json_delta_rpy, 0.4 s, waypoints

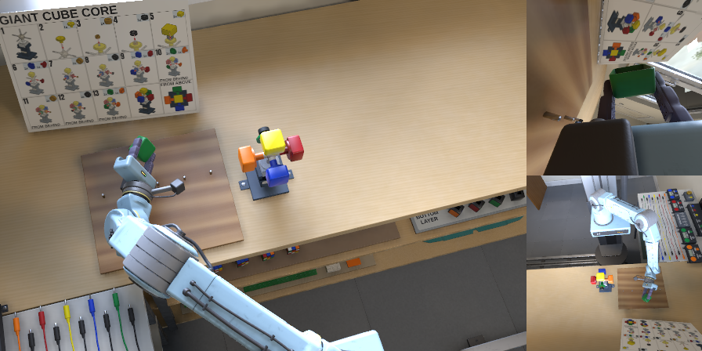R 700 250 68, 89 -42 -18, 36 38 85, 44. Base. Camera 82 234 1336, 36 -16 -92, -28 -96 6

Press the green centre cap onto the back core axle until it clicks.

{"arm": {"position": {"x": -6.0, "y": -16.3, "z": 10.9}, "rotation": {"roll": 23.7, "pitch": -11.1, "yaw": -20.7}, "grip": 0.42}, "base": {"forward": 0.0, "left": -0.1, "turn_left": 0.0}}
